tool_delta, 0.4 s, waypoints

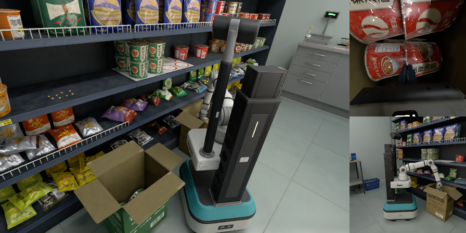R 309 1036 1523, -13 98 -12, 73 1 -68, 4. Base. Camera 1330, 4 52 85, 100 -8 0

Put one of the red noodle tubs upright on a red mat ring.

R481493364504501500496 B500500500
